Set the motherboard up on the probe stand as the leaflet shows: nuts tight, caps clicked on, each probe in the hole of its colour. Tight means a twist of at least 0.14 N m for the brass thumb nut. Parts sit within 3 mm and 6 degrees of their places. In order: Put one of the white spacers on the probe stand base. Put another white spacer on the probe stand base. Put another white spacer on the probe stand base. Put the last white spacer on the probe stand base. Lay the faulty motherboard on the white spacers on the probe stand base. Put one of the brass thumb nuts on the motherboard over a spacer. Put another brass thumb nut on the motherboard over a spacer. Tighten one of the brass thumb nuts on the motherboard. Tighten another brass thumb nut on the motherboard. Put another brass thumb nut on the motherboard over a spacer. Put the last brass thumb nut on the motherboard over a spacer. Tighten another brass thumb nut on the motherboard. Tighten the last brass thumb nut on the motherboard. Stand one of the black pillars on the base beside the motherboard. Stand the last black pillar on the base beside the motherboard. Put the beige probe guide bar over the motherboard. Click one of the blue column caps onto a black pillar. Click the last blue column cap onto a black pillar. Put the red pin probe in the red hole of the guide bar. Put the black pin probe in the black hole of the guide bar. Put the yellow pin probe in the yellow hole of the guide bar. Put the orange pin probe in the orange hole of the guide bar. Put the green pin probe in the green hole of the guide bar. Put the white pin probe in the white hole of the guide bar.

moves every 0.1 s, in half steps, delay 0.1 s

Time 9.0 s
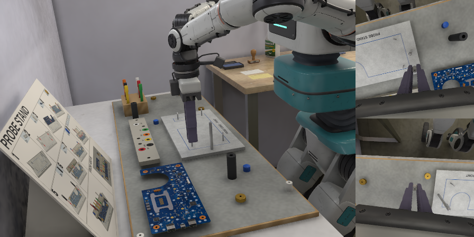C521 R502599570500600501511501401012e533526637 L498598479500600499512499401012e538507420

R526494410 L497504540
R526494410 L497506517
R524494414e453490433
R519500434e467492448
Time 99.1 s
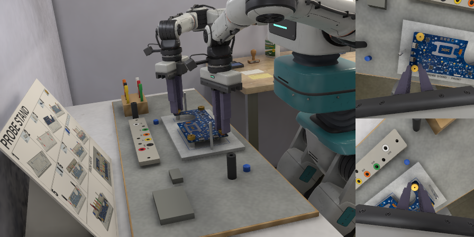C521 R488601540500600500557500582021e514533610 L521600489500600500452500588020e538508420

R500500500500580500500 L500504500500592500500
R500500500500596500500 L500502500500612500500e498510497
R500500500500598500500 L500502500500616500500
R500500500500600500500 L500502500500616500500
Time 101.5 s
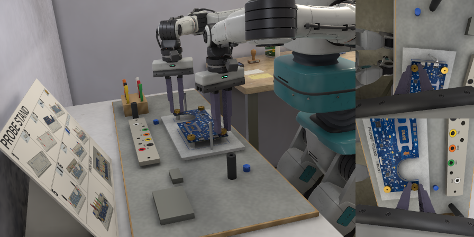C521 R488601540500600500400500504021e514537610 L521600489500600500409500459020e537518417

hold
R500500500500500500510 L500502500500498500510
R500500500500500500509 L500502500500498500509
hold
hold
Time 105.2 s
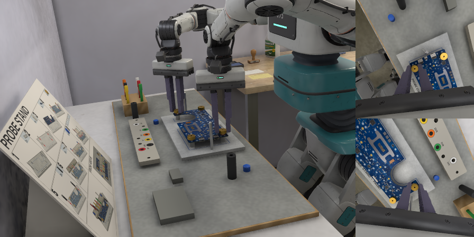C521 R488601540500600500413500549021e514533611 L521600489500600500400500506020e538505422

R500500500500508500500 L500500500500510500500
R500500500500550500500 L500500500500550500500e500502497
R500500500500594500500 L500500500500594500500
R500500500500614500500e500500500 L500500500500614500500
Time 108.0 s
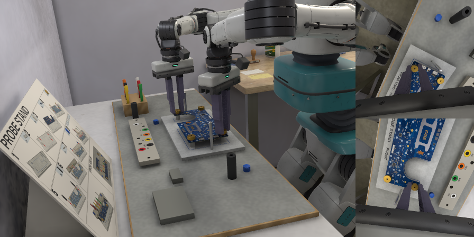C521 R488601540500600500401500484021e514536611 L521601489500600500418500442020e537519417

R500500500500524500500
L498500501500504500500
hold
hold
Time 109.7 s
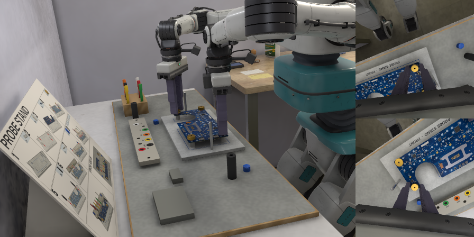C521 R488601540500600500476500403030e514536610 L520601489500600500521500402029e537516418

R500500500500382500500e499490498 L501500502500382500500
R500500500500382500500 L500500500500382500500
R500498500500382500500 L500500500500382500500e501488502
R500500500500382500500 L500500500500382500500
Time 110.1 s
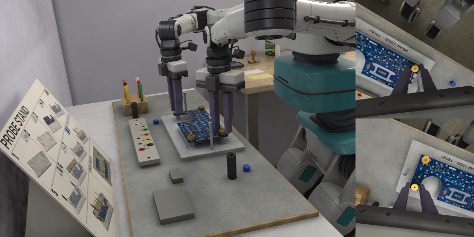C521 R488601540500600500560500420030e514534610 L520601489500600500589500455029e537514418

R500500500500382500500 L500500500500382500500
R500500500500382500500 L500500500501382502500e503492500
R500500500498382501500 L500500500501382502500
R500500500498382501500e501492502 L500500500500382500500e501488504
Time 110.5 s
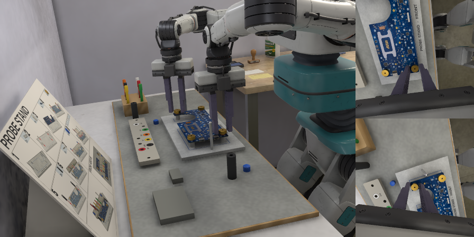C521 R488601540500600500600500497030e514535611 L520601489500600500591500541029e538512419

R498500501500382500500 L500500500500382500500
R499500498500382500500 L500500500500382500500
R500500500500382500500 L500500500500382500500e501488504
R500500500500382500500 L500500500500382500500
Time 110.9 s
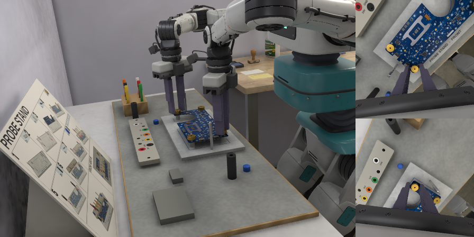C521 R488601540500600500565500576030e514534610 L520601489500600500525500597029e538510420

R500500500500382500500e500496500 L500500500500382500500
R500500500498382501500 L500500500500382500500
R500500500498382501500 L500498500500382500500e504482505
R500502500500382500500e499492498 L500500500500382500500
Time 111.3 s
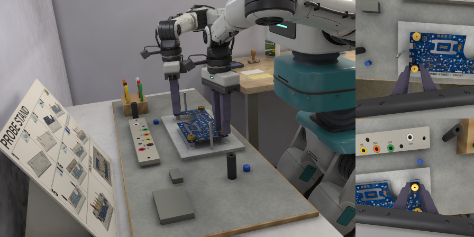C521 R488601540500600500481500598030e514534611 L520601489500600500440500580029e538507421

R500500500500382500500 L500500500500382500500
R500498500500390500471 L502500499500390500471
R500500500500432500500 L500500500500432500500
R500500500500476500500 L500500500500476500500
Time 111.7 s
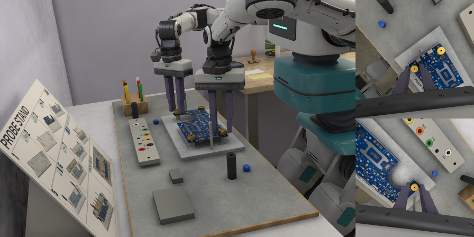C521 R488601540500600500415500553030e514533610 L521601489499600500401499511029e538505421

L500500500
hold
hold
R500500500500508500500 L500500500500508500500
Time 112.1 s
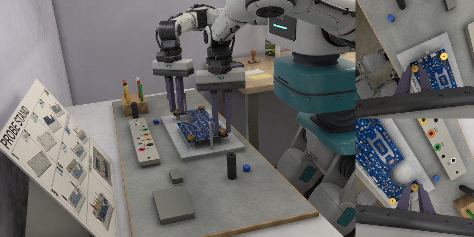C521 R488601540500600500413500549021e514533610 L521601489500600500400500506020e538505422

R500500500500550500500 L500500500500550500500
R500500500500594500500 L500500500500594500500e498508497
R500500500500614500500 L500500500500614500500
R500500500500618500500e500500500 L500500500500618500500
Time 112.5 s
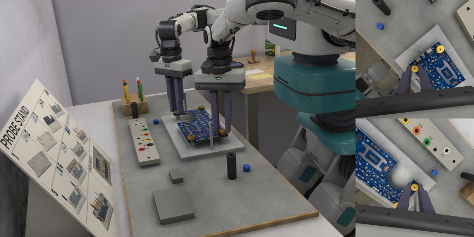C521 R488601540500600500445500584021e514534610 L521601489500600500414500551020e538507421

R500500500500618500500 L500500500500618500500
R500500500500618500500 L500500500500618500500
R500500500500618500500e499496498 L500500500500618500500
R500500500500618500500 L500500500500618500500e500506500
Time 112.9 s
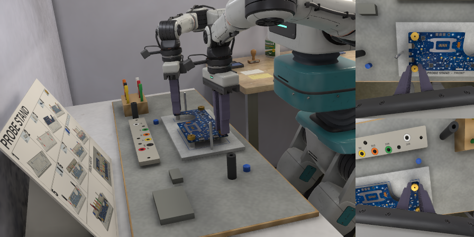C521 R488601540500600500531500595021e514533611 L521601489500600500486500599020e538510419

R500500500500618500500 L500500500500618500500
R500500500500618500500 L500500500500618500500
R500500500500618500500 L500500500500618500500
R499500498500618500500 L500500500500618500500e498506501
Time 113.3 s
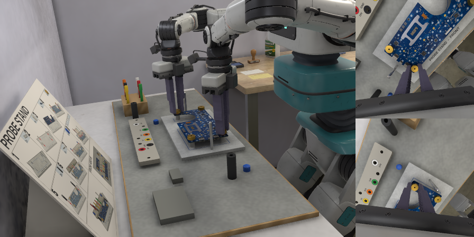C521 R488601540500600500594500535021e514534611 L521601489500600500568500573020e537512419

R499500498500618500500 L500500500500618500500
R499500498500618500500e500500500 L500500500500618500500
R499500498500618500500 L500500500500618500500
R499500498500618500500 L500500500500618500500
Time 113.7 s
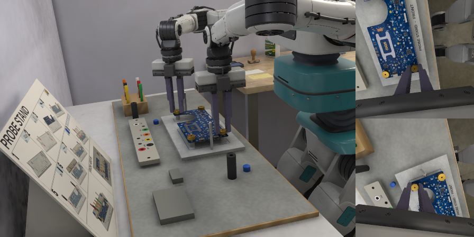C521 R488601540500600500586500449021e514535611 L521601489500600500600500492020e537514418

R499500498500618500500e500500500 L500500500500618500500e500506497
R499500498500620500500 L500500500500618500500
R499500498500620500500 L500500500500618500500
R497500500500618500500 L498500501500618500500e499504498
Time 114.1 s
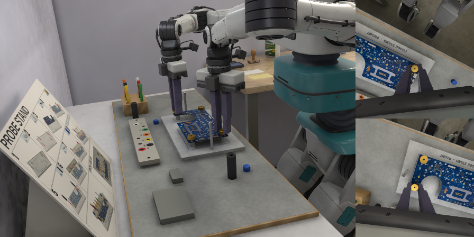C521 R488601540500600500514500401021e514536610 L521601489500600500557500418020e537516418

R497500500500618500500 L498500501500618500500
R497500500500618500500e500500500 L498500501500618500500
R497500500500618500500 L498500501500618500500
R498500501501618502500 L498500501500618500500e500504497
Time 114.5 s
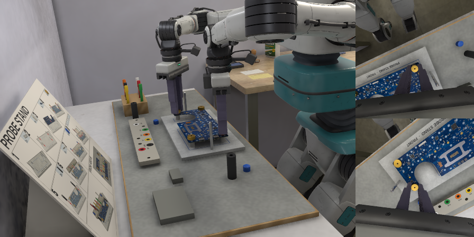C521 R488601540500600500432500427021e514536610 L521601489500600500471500404020e537518418

R498500501501618502500 L498500501500618500500
R498500501500610500500e500500500 L498500501500612500500
R498500501500570500500 L498500501500570500500
hold
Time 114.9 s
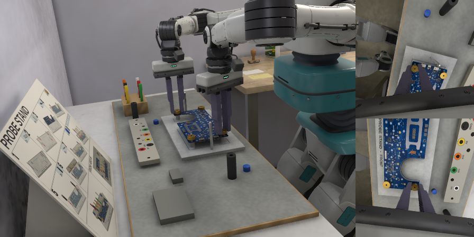C521 R488601540500600500400500500021e514537610 L521601489500600500410500456020e537518417

hold
L498500501500500500500
hold
R500500500500500500510 L498500501500500500510
R500500500500500500508 L498500501500498500509
hold
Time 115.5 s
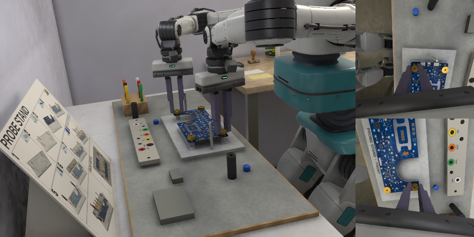C521 R488601540500600500400500505021e514537610 L521601489500600500408500461020e537519417

hold
L500500500500500500500
R500500500 L502500499
R500500500500492500500 L502500499500492500500
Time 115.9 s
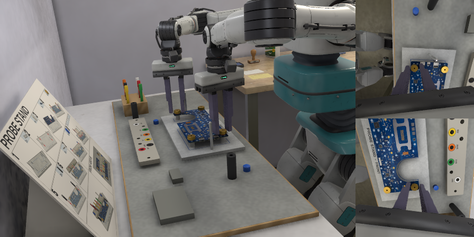C521 R488601540500600500400500505029e514537610 L520601489500600500408500460029e537519417

R500500500500450500500 L500500500500450500500
R500500500500406500500 L500500500500406500500e500494503
R500500500500386500500 L500500500500386500500
R500500500500382500500 L500500500500382500500e501490502
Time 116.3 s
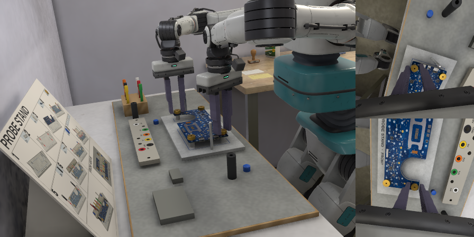C521 R488601540500600500409500458029e514536610 L520601489500600500437500423029e537518418

R500500500500382500500e499494498 L500500500500382500500
R500500500500382500500 L500500500500382500500
R500500500500382500500 L500500500500382500500
R500500500500382500500e499492498 L500500500500382500500
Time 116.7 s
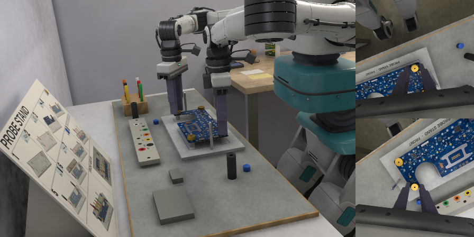C521 R488601540500600500476500403029e514536610 L520601489500600500521500402029e537516418

R500500500500382500500 L500500500500382500500e501488502
R500500500500382500500 L500500500501382502500
R500500500500382500500 L500500500501382502500
R500500500500382500500 L502500499500382500500
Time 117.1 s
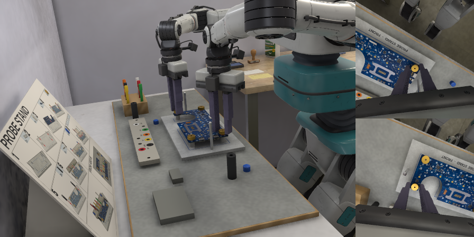C521 R488601540500600500560500420029e514535611 L520601489500600500589500455029e537515418

R500500500500382500500 L500500500500382500500e501488502
R500500500500382500500 L500500500500382500500
R500500500500382500500e499490498 L500500500500382500500
R500500500501382502500 L500500500500384500500
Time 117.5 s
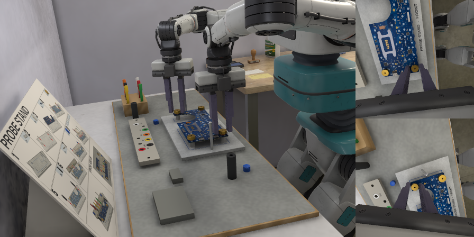C521 R488601540500600500600500497029e514534610 L521601489500600500591500541029e537513419

R500500500500382500500 L500500500500384500500e501486504
R500500500500382500500 L500500500500382500500
R500500500498382501500 L500500500500382500500
R500500500498382501500 L500500500500382500500
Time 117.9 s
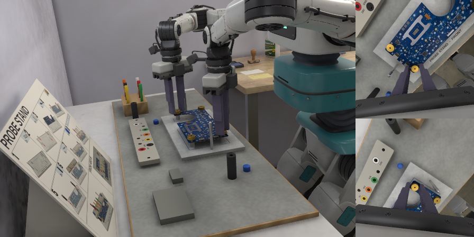C521 R488601540500600500565500576029e514534611 L520601489500600500525500597029e538511419

R500500500500382500500e500494500 L500500500500382500500e502484506
R500500500500382500500 L500500500498382501500
R500500500500382500500 L500498500498382501500
R500500500500382500500 L501500502500382500500
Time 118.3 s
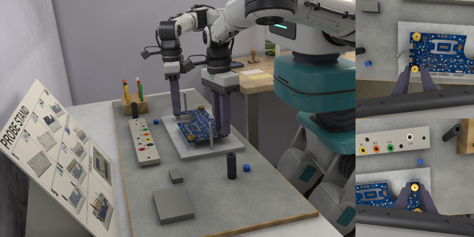C521 R488601540500600500481500598029e514534611 L520601489500600500440500580029e538508421

R500500500500382500500e500494500 L500500500500382500500
R500500500500390500471 L500500500500390500471
R500498500500432500500 L500500500500432500500
R500500500500476500500 L500500500500476500500
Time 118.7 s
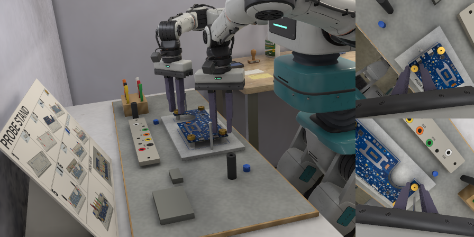C521 R488601540500600500415500553029e514533610 L520601489500600500401500511028e538506421

hold
hold
hold
R500500500500510500500 L500500500500510500500e501494502
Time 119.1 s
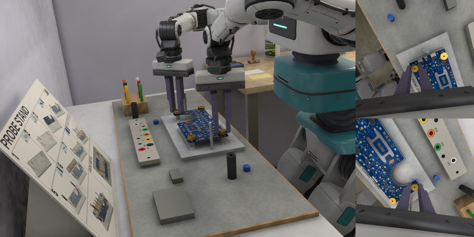C521 R488601540500600500413500549021e514533610 L521601489500600500400500507020e538506421

R500500500500550500500 L500500500500550500500e500498500
R500500500500594500500 L500500500500594500500
R500500500500614500500 L500500500500614500500
R500500500500618500500e499496498 L500500500500618500500
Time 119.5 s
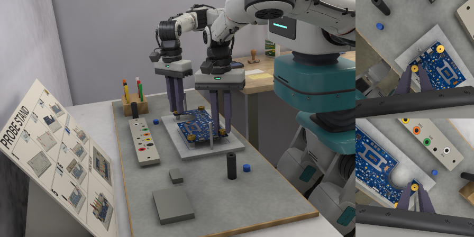C521 R488601540500600500446500584021e514534610 L521601489500600500415500552020e538507421

R500500500500618500500 L500500500500618500500e499510496
R500500500500618500500 L500500500500618500500
R500500500500618500500 L498500501500618500500
R500500500500618500500 L498500501500618500500
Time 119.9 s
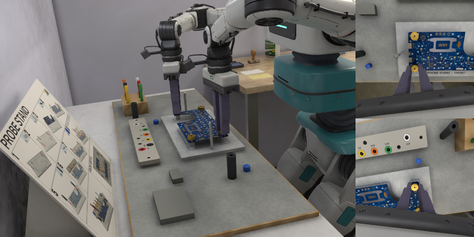C521 R488601540500600500531500595021e514533611 L521601489500600500487500599020e537510420

R500500500500618500500 L498500501500618500500e499510498
R500500500500618500500 L500500500500618500500
R500500500500618500500 L498500501500618500500e500504497
R500500500500618500500e500500500 L498500501500618500500
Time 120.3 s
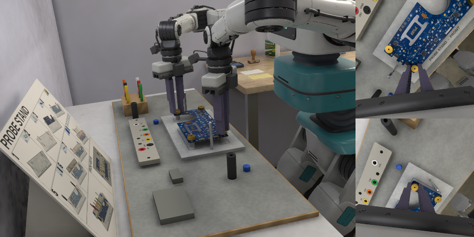C521 R488601540500600500594500535021e514535611 L521601489500600500569500572020e537512419

R500500500500618500500 L498500501500618500500
R499500498500618500500 L498500501500618500500
R499500498500618500500e500500500 L498500501500618500500
R499500498500618500500 L498500501500618500500
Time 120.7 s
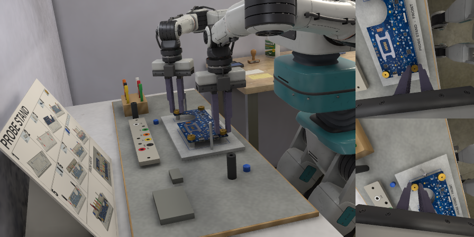C521 R488601540500600500586500449021e514535611 L521601489500600500600500492020e537514418

R500500500500618500500 L498500501500618500500
R500500500500618500500e499500498 L500500500500618500500e500504500
R500500500500618500500 L500500500500618500500
R500500500500618500500 L500500500500618500500
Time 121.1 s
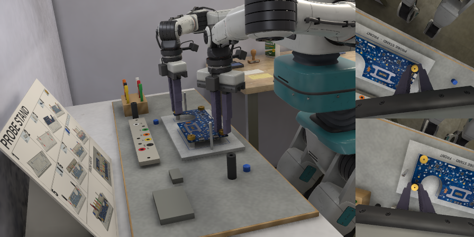C521 R488601540500600500514500401021e514535611 L521601489500600500556500417020e537516418

R500500500500618500500 L500500500499618498500e498504501
R500500500500618500500e500500500 L500500500499618498500
R500500500500618500500 L500500500500618500500
R500500500500618500500 L500500500500618500500
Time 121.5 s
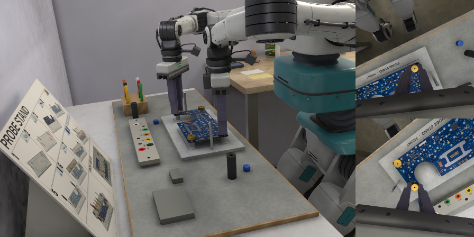C521 R488601540500600500432500427021e514536610 L521601489500600500470500404020e537517417

R500500500500618500500e500502500 L500500500500618500500
R500500500500610500500 L500500500500610500500
R500500500500570500500 L500500500500570500500
hold
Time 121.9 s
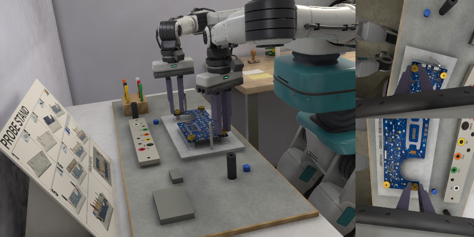C521 R488601540500600500400500500021e514537610 L521601489500600500410500457020e537519417

R500500500500504500500
hold
hold
R500500500500500500510 L500500500500500500510
R500500500500500500508 L500500500500500500509
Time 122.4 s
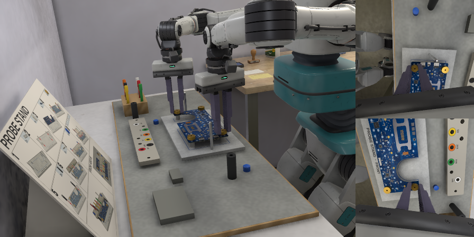C521 R488601540500600500400500505021e514537610 L521601489500600500408500461020e537519417

hold
hold
hold
hold
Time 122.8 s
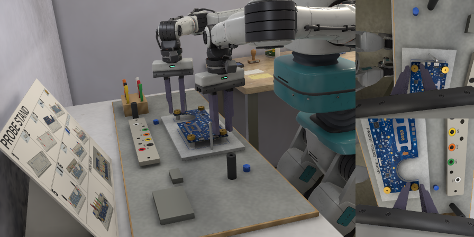C521 R488601540500600500400500505029e514537610 L521601489500600500408500461029e537519417

R500500500500492500500 L500500500500492500500e500494503
R500500500500450500500 L500500500500450500500e502490499
R500500500500406500500 L500500500500406500500
R500500500500386500500e499492498 L500500500500386500500
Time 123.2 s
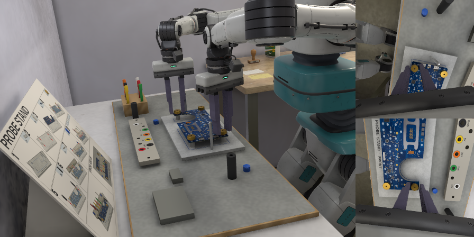C521 R488601540500600500405500469029e514537610 L521601489500600500428500430029e537518417

R500500500500382500500 L500500500500384500500
R500500500500382500500 L500500500500382500500e501488502
R500500500500382500500 L500500500500382500500
R500500500500382500500 L498498501500382500500
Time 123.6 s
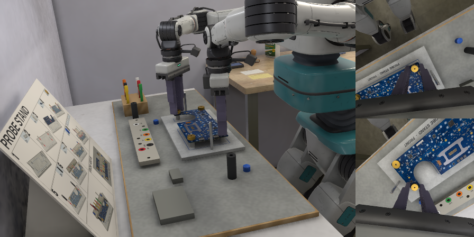C521 R488601540500600500465500406029e514536611 L520601489500600500509500400029e537516418

R500500500500382500500e499492498 L500500500500382500500
R500500500500382500500 L500500500500382500500
R498498501500382500500 L500500500500382500500e502490499
R500500500500382500500 L500500500500382500500
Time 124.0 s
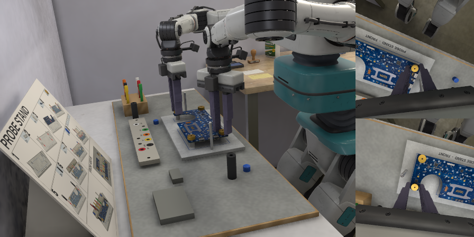C521 R488601540500600499551500414029e514535611 L520601489500600500583500445029e537515418

R500500500500382500500 L500500500500382500500
R500500500501380502500 L500500500500382500500e501490502
R500500500501382502500 L500500500500382500500
R500500500500382500500e499490498 L500500500501382502500
